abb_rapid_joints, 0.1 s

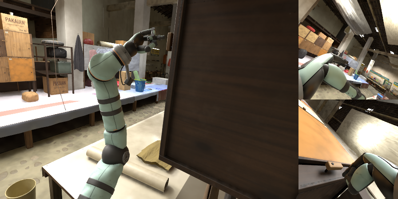R joints 112 53 -7 73 -26 -75 -37, 262 -483 1923, -40 -88 26, 68 -9 73, 0, tips 17 37 67, 15 40 105, 5 37 62. L joints 81 89 -15 107 90 -64 127, 409 269 1718, 62 -79 -4, -75 -57 -34, 81, tips 13 10 103, 18 -89 104, 3 -89 105. Torso joints 422. Camera -214 -361 1857, 95 -20 -25, -18 -98 9
T_ROB_R: MoveAbsJ [111.9,52.8,-7.4,72.6,-25.9,-74.5,-37.2], vmax, fine, tool0;
T_ROB_R: g_MoveTo 0.0;
T_ROB_R: Set_thumb [17.5,37.3,67.5];
T_ROB_R: Set_index [14.7,40.3,104.7];
T_ROB_R: Set_middle [5.1,36.6,62.4];
T_ROB_L: MoveAbsJ [80.9,89.1,-14.8,107.1,89.6,-64.1,126.9], vmax, fine, tool0;
T_ROB_L: g_MoveTo 80.6;
T_ROB_L: Set_thumb [12.7,10.3,103.3];
T_ROB_L: Set_index [17.8,-89.0,104.3];
T_ROB_L: Set_middle [3.4,-89.5,105.3];
Set_torso [422.0];

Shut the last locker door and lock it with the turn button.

T_ROB_R: MoveAbsJ [112.6,52.7,-7.8,71.8,-26.3,-74.3,-37.1], vmax, fine, tool0;
T_ROB_R: Set_thumb [17.4,37.4,67.5];
T_ROB_R: Set_index [14.7,40.3,105.0];
T_ROB_R: Set_middle [5.1,36.6,62.3];
T_ROB_L: MoveAbsJ [81.7,88.8,-15.0,106.6,90.0,-64.7,126.7], vmax, fine, tool0;
Set_torso [420.2];
